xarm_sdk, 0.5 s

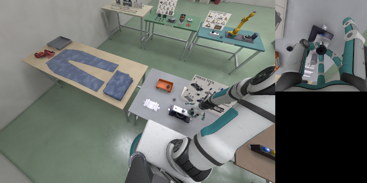R 445 -120 985, -1 0 -100, -87 50 1, 27, tips 0 -20 146, 89 -29 145, 13 18 146, -13 18 146, -89 -29 145. Base. Camera 4 215 1791, 46 22 -86, 42 -91 0
arm.set_servo_cartesian([445.3, -120.1, 985.0, 179.7, -0.4, -119.7])
arm.set_gripper_position(144)
arm.move_thumb(0.0, -20.5, 145.6)
arm.move_index(89.0, -28.7, 145.4)
arm.move_middle(12.9, 17.5, 145.6)
arm.move_ring(-12.5, 17.9, 145.9)
arm.move_little(-88.8, -28.8, 145.1)
base.move(0.0, 0.0, 0.0)

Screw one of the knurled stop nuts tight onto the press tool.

arm.set_servo_cartesian([445.0, -121.5, 982.3, 179.8, -0.4, -119.9])
arm.set_gripper_position(64)
arm.move_thumb(0.0, -10.0, 140.0)
arm.move_index(88.9, -28.6, 145.4)
arm.move_middle(6.7, 8.7, 140.6)
arm.move_ring(-6.0, 9.8, 141.0)
arm.move_little(-88.9, -28.9, 145.0)
base.move(0.2, 0.0, 0.0)
